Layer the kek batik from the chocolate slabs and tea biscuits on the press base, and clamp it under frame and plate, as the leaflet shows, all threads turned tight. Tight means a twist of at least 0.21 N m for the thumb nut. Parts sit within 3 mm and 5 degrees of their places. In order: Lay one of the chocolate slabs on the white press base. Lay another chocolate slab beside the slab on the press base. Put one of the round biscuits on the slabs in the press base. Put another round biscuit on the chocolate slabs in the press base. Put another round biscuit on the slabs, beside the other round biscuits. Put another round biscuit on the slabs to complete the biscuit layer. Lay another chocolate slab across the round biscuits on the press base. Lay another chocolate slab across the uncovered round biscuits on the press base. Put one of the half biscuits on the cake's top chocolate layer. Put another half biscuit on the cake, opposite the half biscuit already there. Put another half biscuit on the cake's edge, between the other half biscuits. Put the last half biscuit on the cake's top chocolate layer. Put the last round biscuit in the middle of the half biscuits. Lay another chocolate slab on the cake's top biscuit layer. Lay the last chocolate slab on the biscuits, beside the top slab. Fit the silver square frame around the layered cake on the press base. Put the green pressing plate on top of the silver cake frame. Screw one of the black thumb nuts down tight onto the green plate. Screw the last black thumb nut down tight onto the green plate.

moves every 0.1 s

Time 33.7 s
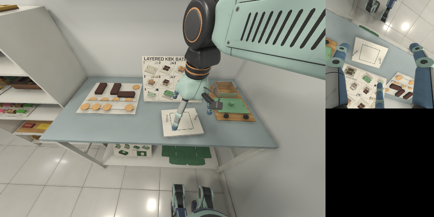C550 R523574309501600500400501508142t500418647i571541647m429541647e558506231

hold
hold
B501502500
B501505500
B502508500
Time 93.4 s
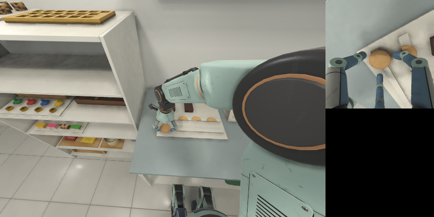C550 R505633329500600500588500548070t500457647i537521647m463522646e539520268

R501513499
R500507500
R500503500
hold
hold
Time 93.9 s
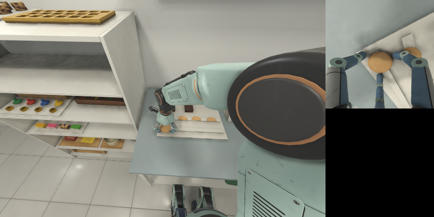C550 R505637329500600500587500549070t500457647i537521647m463522646e538521270

Rt500506500i495497500m505497500
Rt500502500i497499500m502499500
Rt500504499i494497499m505497499
Rt500506500i495497500m504497500
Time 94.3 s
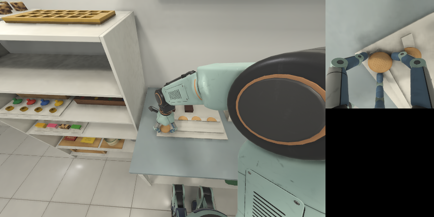C550 R506636329500600500587500549061t500461646i533519646m467520646e538521270

Rt500505500
Rt500505500i496498500m503498500
Rt500502499
Rt500503499i495497499m505498499
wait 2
R500492500
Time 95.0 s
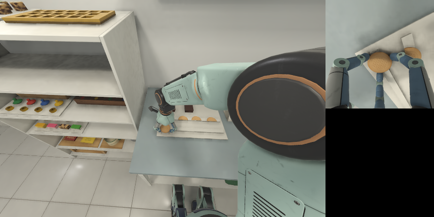C550 R506636329500600500587500549056t500464646i531518647m468518646e538521270

R500482500
R500468500
R502458500500501500500
R515453497500504500500
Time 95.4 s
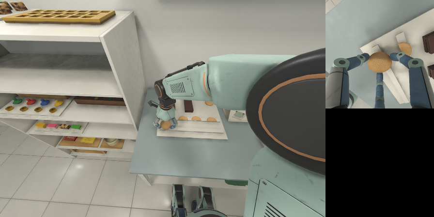C550 R506624329500600500587500549056t500464646i531518647m468518646e541517264

R531455493499508500500
R548471489499511500500
R559489487500512500500
R563498486500513500500
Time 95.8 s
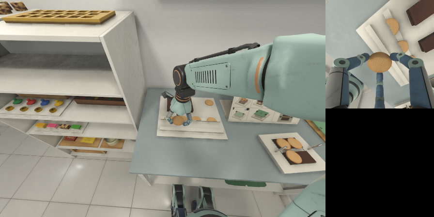C550 R521611325500600500593500538056t500464646i531517647m468518646e550510251

R564500485499513499500
R565500485499514499500
R566500485500515499500
R565501485500515499500
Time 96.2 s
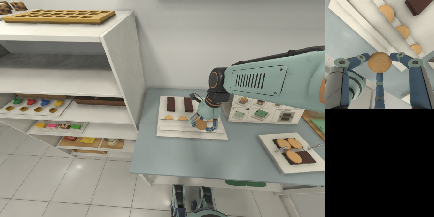C550 R552611318499600500599501515056t500464646i531517647m468518646e555507242

R565501485500515499500
R565501485499515498500i495499498m504497499
R565501485499515498500
R565501485500515499500
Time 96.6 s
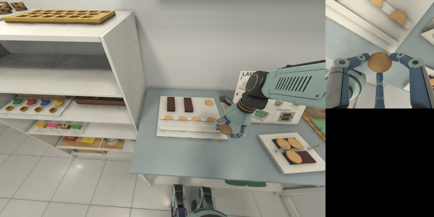C550 R580611311499600500600501493056t500464646i530518646m468518646e555507240

R566501485500515499500
R566501485499515498500
R566501485499515498500
R566501485499515499500
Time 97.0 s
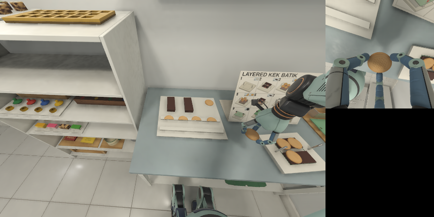C550 R604611306499600500596501474056t500464646i530518646m468518646e560509245

R565501484499515499500i496497500m505499499
R565502484500515498500
R566502485500514498500
R566501485499514499500
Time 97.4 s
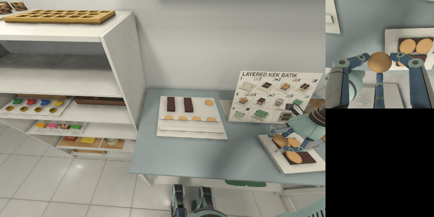C550 R635611298499600501587501451056t500464646i531518647m468519646e572512252

R566502484499513499500
R565503484500513499500
R563506485500512499500
R554519487500511499500
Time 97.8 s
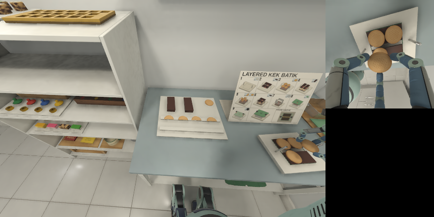C550 R659611292499600500578501437056t500464646i531518647m468519646e590520256

R541532490500509499500
R523536495
R509532498
R501519500
